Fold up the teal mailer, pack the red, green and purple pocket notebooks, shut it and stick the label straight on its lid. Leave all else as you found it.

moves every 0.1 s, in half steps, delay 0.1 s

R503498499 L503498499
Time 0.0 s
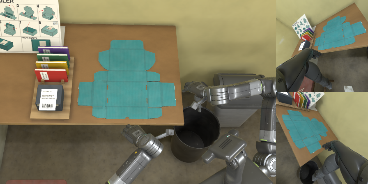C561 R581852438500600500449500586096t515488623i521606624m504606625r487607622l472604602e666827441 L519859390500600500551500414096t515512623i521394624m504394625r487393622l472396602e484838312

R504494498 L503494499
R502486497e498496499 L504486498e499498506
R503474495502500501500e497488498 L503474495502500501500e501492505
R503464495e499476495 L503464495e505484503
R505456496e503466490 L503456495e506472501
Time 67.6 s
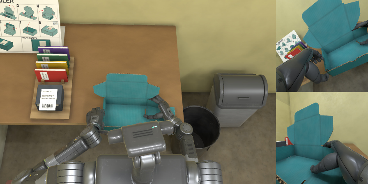C561 R534897450418548532497441581075t530507624i521597625m504597625r488597622l472596606e582871343 L479883422511597522509521403052t515486624i521419625m504420625r487419622l472417610e414855341

L510522503512476491500
L518518501521460484500e561542452
L521516501527448479500e581550445
L522518502527446479500e590548449
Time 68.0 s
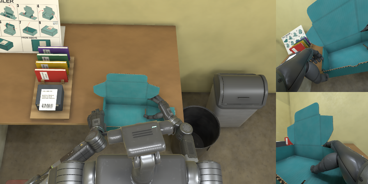C561 R534897450418548532497441581075t530507624i521597625m504597625r488597622l472596606e582871343 L481886423513593535532529410052t515486624i521419625m504420625r487419622l472417610e424863332

L519520504521460484500
L511524504510478492500
Ri501498500 L506524506t501500501i499503500
L503524506
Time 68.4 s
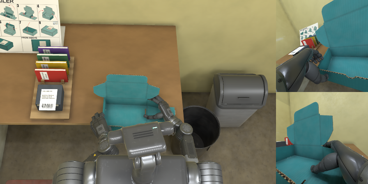C561 R534897450418548532497441580074t530508624i521597625m504597625r488597622l472596606e582871343 L483888424511585551555537425054t514487624i522416625m504420625r487419622l472417610e434867327

Li499506501
Lt501496500i499504501m500501500r500504500l500504500
Lt501491499i499506500m500502500
hold
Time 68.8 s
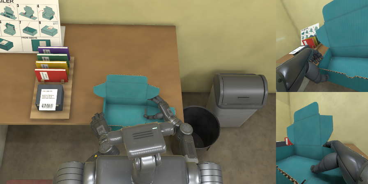C561 R534897450418548532497441580074t530508624i521596625m504597625r488597622l472596606e582871343 L483888424511585551556538426056t514487625i522414625m504420625r487421622l472419610e435867327

hold
Ri500499501 L501518505
L501516505
L502504504t501497500i499506501m500500499r500499500l500499500
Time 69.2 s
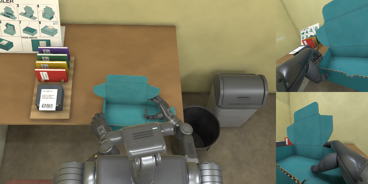C561 R534897450418548532497441580075t530508624i521597626m504597625r488597622l472596606e582871343 L483888424511585551556538426053t514485624i522413625m504421625r487423622l472421609e435867327

L502490501t501501500i499505501m500498500r500496500l500497500
Ri499498500 L502470501493508500500t501504500m500497500r500494500l500495500
L503458502494516503500t501505500i500503500
Ri499498500 L506464510491532511500
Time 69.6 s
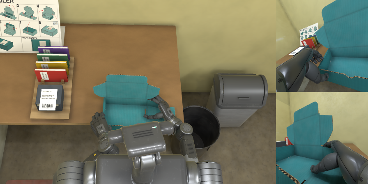C561 R534897450418548532497441581074t530507624i521597625m504597625r488597622l472596606e582871343 L483883423513587548551536422054t515487624i521418626m504418625r487418622l472416610e433867328

L509480517488548516500t500502500e433468551
L508488521484556519500e421456563
L508490521484558519500e424448566
L510492522484558519500e432444569
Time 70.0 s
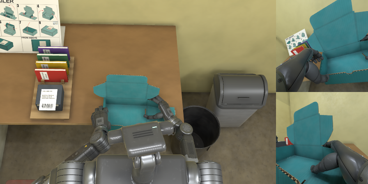C561 R534897450418548532497441580074t530507624i521597625m504597625r488597622l472596606e582871343 L485880426516593534516532407056t515489624i521418626m504418625r487417622l472415609e419859340

L510492522483562520500
L510492522483562520500
L512492523483562520500
L514492524483562520500
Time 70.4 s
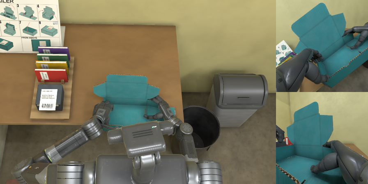C561 R534897450418548532497441580074t530507624i521597625m504597625r488597622l472596606e582871343 L487879429513598517471520406056t515489624i521418626m504418625r487417622l472415609e409847355

Ri501499500 L514492524483562520500
L515492523484562519500
L515492523483564520500
L516492524482568522500
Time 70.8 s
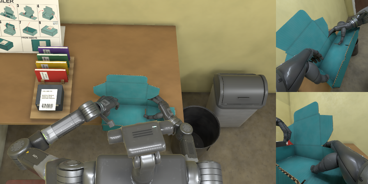C561 R534897450418548532497441581074t530507624i521597625m504597625r488597622l472596606e582871343 L489878433502600502432503427056t515489624i521418626m504418625r487417622l472415609e407836370

L516492524482566522500
L511494516487544513500
L506496506494520506500
Ri499499501
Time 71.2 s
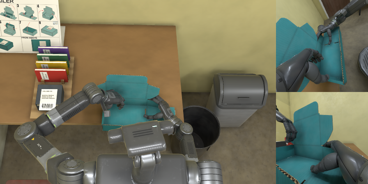C561 R534897450418548532497441581074t531507624i522597625m504597625r488597622l472596606e582871343 L491877436491599494413489453056t515489624i521418626m504418625r487417622l472415609e413831381

hold
hold
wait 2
L502502501
Ri500497500
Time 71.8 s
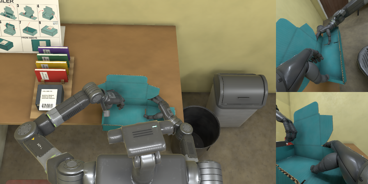C561 R534897450418548532497441581075t530507624i521598626m504597625r488597622l472596606e582871343 L491877436491599495412490453056t515489624i521418626m504418625r487417622l472415609e413831381

hold
hold
R502500501500500500500
hold
hold
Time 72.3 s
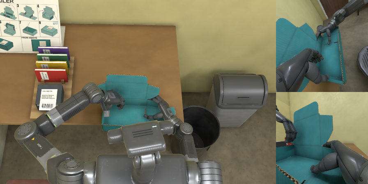C561 R533896450418547531497442581077t527504624i520595626m504597625r488597622l472596606e582871343 L491877436491599495412490453056t515489624i521418626m504418625r487417622l472415609e413831381

Rt485483496
Ri501502500
R501498498500500500500i501503499
Ri502504499
hold
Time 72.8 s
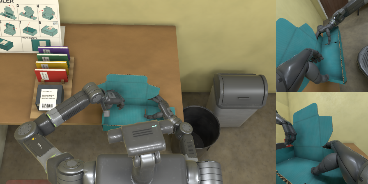C561 R533895450417546531499442582079t524502624i520593626m504597625r488597622l472596606e582871342 L491877436491599495412490453056t515489624i521418626m504418625r487417622l472415609e413831381

R503504499i502505499
Ri502505499
R501498498500500500500
Ri502505499
Rt488486496i502504499
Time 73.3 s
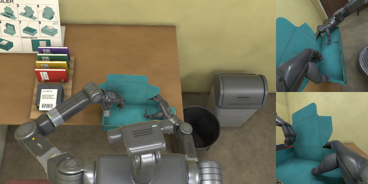C561 R533895450416544532501443582083t522499624i521597625m504597625r488597622l472596606e582871342 L491877436491599495412490453056t515489624i521418626m504418625r487417622l472415609e413831381

hold
Ri502502500
R502514497504498493500t490486496i502503500m500502500r500502500l500503499 L503502502500510500500t500494500i500505500m500505500r500506500l500505500
R506532494506498485500 L506508506501530503500t500488500i500511500m500511500r500511500l500510500
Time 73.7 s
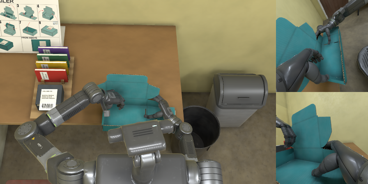C561 R533894450416544532501443582087t521497623i522600625m504597625r488598622l472596606e581871342 L491877436491599495412490453056t515489624i521418626m504418625r487417622l472415609e413831381

R506538494506498482500 L513518510500550504500t500488500i500512500m500512500r500512500l500511500
R503536495504498486500t487486496i500499501 L516528512500562504500t500489500i500512500m500512500r500511500l500510500
Rt483483495i500498501 L519542511498552503500t500492500i500506500m500505500r500505500l500504500
R498526496i499497500 L514562508499528502500t500498500i500504500m500504500r500504500l500504500
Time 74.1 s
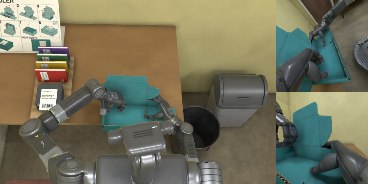C561 R534897450418548531497441581082t531503624i523602625m504598625r488599622l472599605e582871343 L493881438487599499402487486029t515476624i521432626m504432625r487431622l472428610e420831387

L507574504499510502500m500501500l500503500
Ri499499500 L503572502500502500500t500497499i500504499m500502499
R498522496500500496500i499500500 L502560501t500499500i500501500m500501500
R500518496495500497500e511500497 L500550500t500497500i500502500
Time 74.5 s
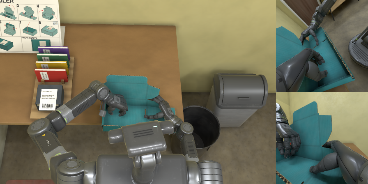C561 R534897450418548531496442581080t531504624i522599625m504598625r488599622l472599605e583871343 L495895438487599499401486494023t515473624i521436625m504434625r488433622l473432610e424836386

R504512493485500498500e536496498 L498534503t500494499i500502499m500502500
R510504492468498502500 L499518502t500499500i500499500m500500501
R521496492461496503500t483481495 Li500496501m500498501
R531492495462496498500 Lt500503501i500495502
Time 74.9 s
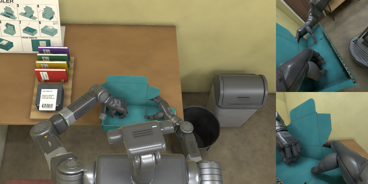C561 R535896448416551519496459591090t521494623i521599625m504598625r488599622l472599605e595868344 L496900438488599499401488494018t515470624i521438624m504436624r488433622l473432610e425838386

R540490498468496491500 Li499494502
R548490501473496487500t496495498 Li499493502m500496501
R550488502477496484500t500502502 L493514500i499492502m500496502
R541490501480496486500t506508504 Li499491502
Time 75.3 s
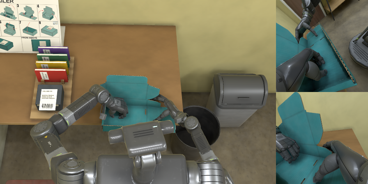C561 R545895447420560506492479597096t512485620i521599625m504598625r488599622l472599605e612861349 L496900438488599499401488494020t515472625i521438624m504436624r488433622l473432610e425838386

R530494501486498489500t503510504 Li500490502m499496502
Lm499495502
Li500489503
hold
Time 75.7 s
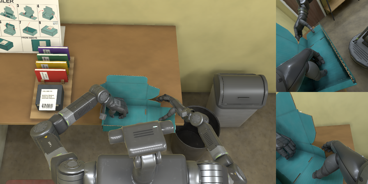C561 R549894447423564501490486599089t515494624i521599625m504598625r488599622l472599605e616858351 L495900438488599499401488494021t515472625i521438624m504436624r488433622l473432610e425838385

Li500488503
Li500488503m500495503
Li500487503
R500502504
R499502506 Li500486502m500495502
hold
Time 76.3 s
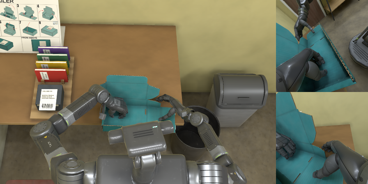C561 R549895447423564501490486598089t515495624i521599625m504598625r488599622l472599605e616858351 L495899438488599499401488494022t515472625i521437625m504434625r488433622l473432610e425838385

Li500485502
hold
Li499485502
Rt500504500i500497500m500498500r500498500 Li499484502
R495498497495504497500t500505501i500498500m500499500r500496500l500497502
R490496489489510491500t500509501i500496501m500497500
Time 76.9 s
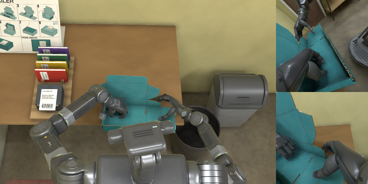C561 R548894447423564501491487599084t515498624i521596625m504597625r488598622l472599605e616857351 L495899438488599499401488494023t515472625i521435625m504434625r488433622l473432610e425838385

R485492475484516488500t500502500i500499500m500499500l500499500 Li500484502m499495502
R479490460481518489500t500505500i500497500m500499500r500499500l500499500
R476492451486516492500t500497499i500499499m500498500l500501500e490516457
R470496452491510495500i500499500
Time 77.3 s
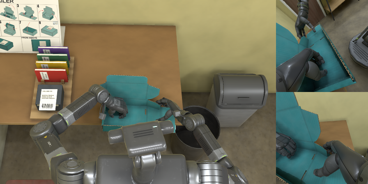C561 R544893440429570502501498600078t515503624i521596625m504596625r488595622l473593608e617859346 L495899438488599499401488494023t515472625i521435625m504434625r488433622l473432610e425838385

R461498461t500497500
R450500471i500497501 Li501484503
R442500484
R444502497i501496501 Lm499496502
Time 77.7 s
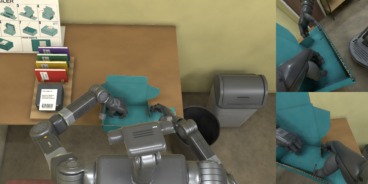C561 R534893433429571502503500600079t515500625i520595625m504594625r488595622l472596607e610863341 L495899439488599499401488494023t515472625i521435625m504433626r488433622l473432610e425838386

R472498504t500499500 Li501483502
R509494505i501498500
R547482507t500498500
R566468506 Lm500497501
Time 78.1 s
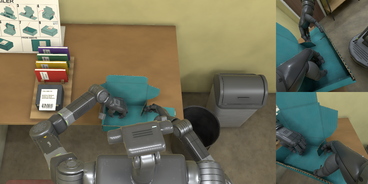C561 R537890434429571502503500600079t515499625i521592626m504594625r488595622l472596607e610863342 L495899439488599499401488494024t515472625i521434625m504433626r488433622l473432610e425838386

R555440509i500501500 Lm500498501
R535414511i500502500
R518408520 Li500483502
R511422529
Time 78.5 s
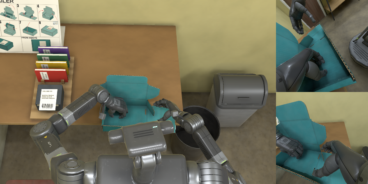C561 R544876435429571502503500600080t515499625i521594626m504594625r488595622l472596607e619858345 L495899439488599499401488494023t515472625i521435625m504433625r488433622l473432610e425838386

R502448543
R501476549 Lm500498501
R514502524
R530518488 Lm500499501
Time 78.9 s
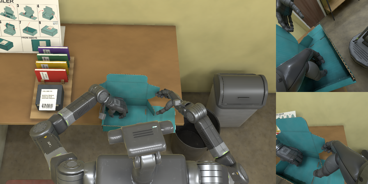C561 R546870442429571502503500600080t515499625i521594626m504594625r488595622l472596607e619856352 L495899439488599499401488494023t515472625i521435625m504433625r488433622l473432610e425838386

R550534451500502500500
R558546432502506501500 Li499483502
R552560431505516499500 Li499482502
R531568439510528499500 Lm500499501
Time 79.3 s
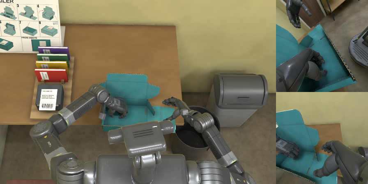C561 R556879431430571507508498600080t515499625i521594626m504594625r488595622l472596607e626853335 L495899439488599499401488494023t515472625i521435625m504434625r488433622l473432610e425838386

R510570448510538499500
R495562458510540499500
R474540478506540497500
R453518500503538499500e341550446
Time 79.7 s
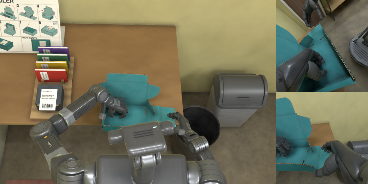C561 R554891423436570532537491593080t515499625i521594626m504594625r488595622l472596607e606863312 L495899438488599499401488494023t515472625i521434625m504433626r488433622l473432610e425838386

R453504533500526500500e389538504 Lm500500501
R466502559497510501500e446526552
R468502570492496502500e487520581 Li500483502
R458506563485486505500t500501500e506512592 Lm501500500
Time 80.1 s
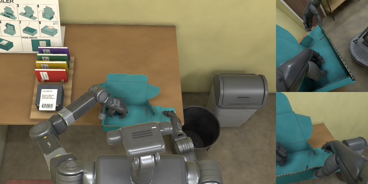C561 R547891432438571535543493590081t514498624i521594626m504594625r488595622l472596607e591869319 L495899439488599499401488494023t515472625i521434625m504434626r488433622l473432610e425838386

R438504547488468505500 Li501483502
R420502529494450503500t502502500
R418502512497450501500
R428500504497462501500t503500500
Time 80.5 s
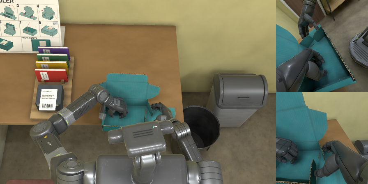C561 R533892437430571512516499599079t513501624i521595625m504594625r488595622l472596607e600868339 L495899439488599499401488494023t515472625i521434625m505434626r488433622l473432610e425837386

R441500498499476502500t504499500 Li500483502m499500500
R454498499500486500500
R472500500500492500500t503498500
hold
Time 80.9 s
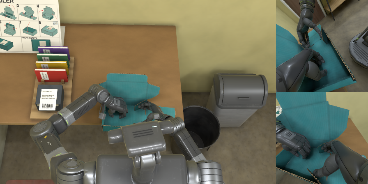C561 R523892436429571502503500600078t516501624i521594626m504594625r488595622l472596607e599867345 L495899439488599499401488494023t515472625i521434625m504434625r488433622l473432610e425838386

Rt501498500 Li500484502
hold
Rt499498499i500501499
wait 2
R503500502t499498500i500502500
Rt499498500
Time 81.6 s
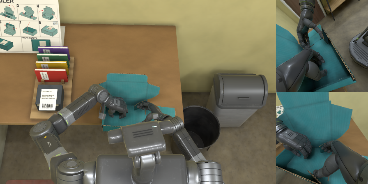C561 R523892436429571502503500600079t516500624i521594625m504594625r488595622l472596607e599867345 L495899439488599499401488494023t515472625i521434625m504434625r488433622l473432610e425838386

Rt498498500
hold
Li500485503
hold
R508498502t500496500i500504500m500503500r500502500l500502499
R522498502 Li500484502
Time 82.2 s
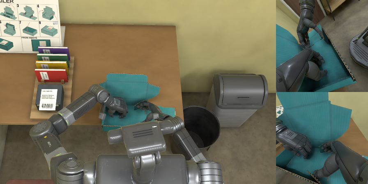C561 R523892436429571502503500600081t515499624i521595625m504594625r488595622l472596607e599867345 L495899439488599499401488494023t515472625i521435626m504434625r488433622l473432610e425837386

R547498500501500498500m500502500
R573498494i500502500
R591494487509496493500i500501500 Li500484501
R596490475519488483500i500499500
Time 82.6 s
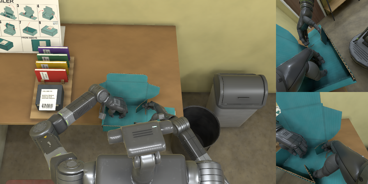C561 R534892435430572503503499600087t515495624i521599625m504596625r488597622l472598606e610863342 L495899439488599499401488494023t515472625i521435626m504434625r488433622l473432610e425837386

R590492462529488478500t500501500i500498500
R580500447538496476500t500502500
R560516433545510482500i500499500
R538534423550526490500
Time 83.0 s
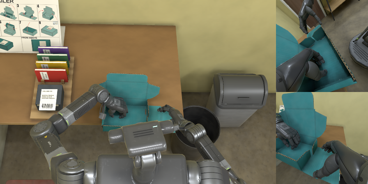C561 R553891427441579517497477597085t515497624i521597625m504596625r488597622l472598606e622856325 L495899439488599499401488494023t515472625i521435625m504434625r488433622l473432610e425838386

R527548418552538498500
R525556417553544501500
R523552425547542500500
R514540445535532500500
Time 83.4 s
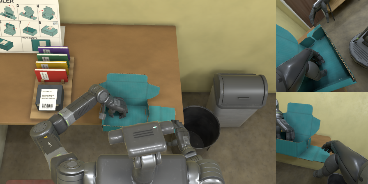C561 R560900411455564562521441578084t515497624i521596625m504596625r488597622l472598606e596858293 L495899439488599499401488494023t515472625i521434625m504434625r488433622l473432610e425838386

R507526469522520499500
R504514489
R503504499 Li501485502
hold
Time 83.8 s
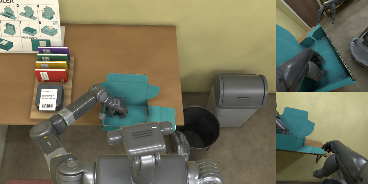C561 R561903407461558572527433569084t515497624i521596625m504596625r488597622l472598606e588858289 L495899439488599499401488494023t515472625i521434625m504434625r488433622l473432610e425838386

hold
R500520496504502500500t500506500i500494500m500495500r500496500
R501542491510502499500t500512500i500489500m500489500r500490500l500495502
R499560497513502498500t500513500i500488500m500488500r500489500l500494503
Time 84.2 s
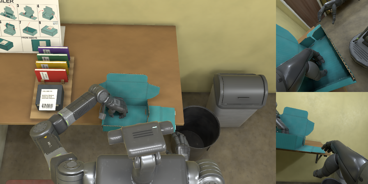C561 R562907405462556574528431567074t515502624i521591625m504592625r488593622l472597606e587859290 L495899439488599499401488494023t515472625i521434625m504434625r488433622l473432610e425838386

R500562512511502497500t500512500i500488500m500488500r500489500l500494503 Li500485503
R502546536t500511500i500488500m500488500r500488500l500491502
R503516555t500511500i500488500m500488500r500488500l500487501 Li500486503
R504474553t500509500i500495500m500495500r500493500
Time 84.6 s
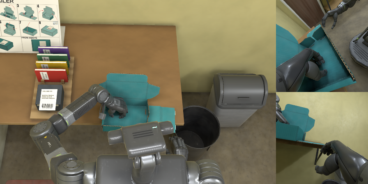C561 R562916411463552577528427563044t515517624i521575625m504576625r488578622l473584611e585864300 L495899439488599499401488494023t515472625i521435626m504434625r488433622l473432610e425838386

R501442538t500502500i500496500m500495500r500495500l500494499
R496418526501494498500t500502500m500498500r500497500l500499499
R486408524501490498500m500499500l500495500 Li500484501
R472410528504484498500t501507499i500497500m500498500
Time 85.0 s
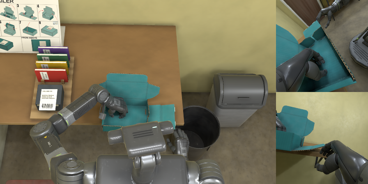C561 R561901417461552576525427563035t515521624i521570625m504572625r488573622l472578609e589863298 L495899439488599499401488494023t515472625i521435626m504434625r488433622l473432610e425837386

R459418529505482496500t501513498i500494499m500496499
R449434531504480493500t500500501i500502500m500499500 Li501485502
R442446531503482490500t499496501m500501500
R438460535505488480500i500507501
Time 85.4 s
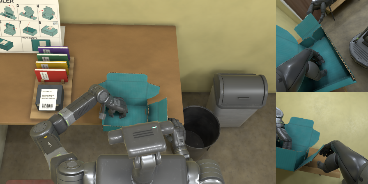C561 R549886424454553571511424563031t515524625i521570625m504571625r488572622l472574609e594864302 L495899439488599499401488494023t515472625i521434625m504434625r488433622l473432610e425838386

R434468538508498467500t500497500
R435484536510502455500i501504501
R439496529510502443500
R446506521509506429500
